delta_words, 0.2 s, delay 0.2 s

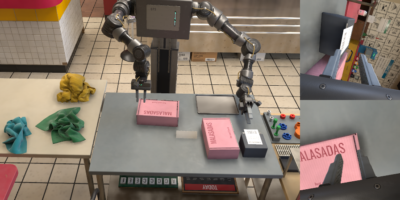R -51 1154 1461, -2 98 -21, -100 -1 8, 30. L 563 1204 1348, -3 21 -98, 0 -98 -21, 36. Camera 2092, 0 62 78, 100 0 0

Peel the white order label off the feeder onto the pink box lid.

R down 1 near 1 tipaway 0 L down 28 near 45 tipaway 0
